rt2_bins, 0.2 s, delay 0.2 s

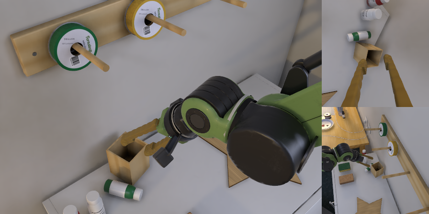R 419 608 172, 29 55 -78, -4 83 56, 42. Camera -30 502 732, 71 9 -70, 11 -99 -1

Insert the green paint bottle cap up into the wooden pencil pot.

0 126 125 125 135 146 107 143
